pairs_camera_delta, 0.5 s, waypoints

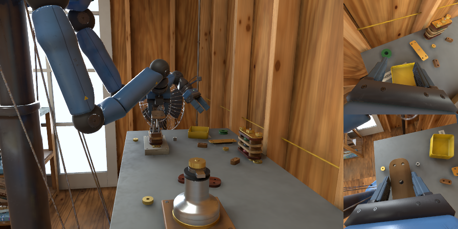R -61 -16 1103, -7 69 72, 99 -2 12, 57. L 167 -30 1308, 63 75 -21, -50 19 -85, 70. Base. Camera 1227, 0 -98 -20

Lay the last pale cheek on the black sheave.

R: position x=-13 y=+19 z=+13 rotation rx=+0.1 ry=+0.0 rz=+0.1 grip=-11 | L: position x=+0 y=+0 z=+0 | base forward=+0 left=+0 turn_left=+0.0
